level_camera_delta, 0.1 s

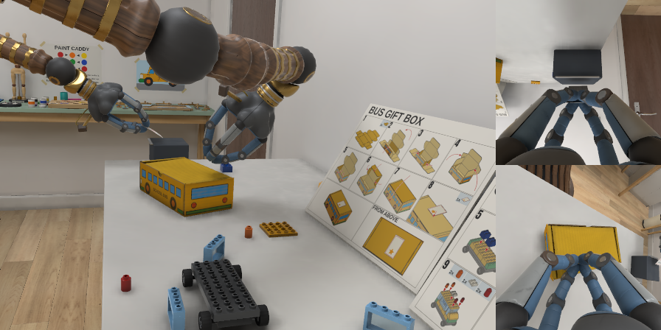R -68 241 1110, -63 77 10, 16 0 99, 4, tips 0 -12 177, 11 0 178, 1 12 178, -11 2 178. L -317 246 1495, 79 56 25, -59 59 56, 2, tips 0 9 178, 10 -2 179, -2 -13 177, -14 -1 176. Base. Camera 371, 1 23 97, 100 -6 0

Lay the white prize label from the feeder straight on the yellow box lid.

R500500500500500500496t500499500i497502498m500497498r503502498 L501497500500500500498t500496498i492502496m502504498r503501498 B500500500
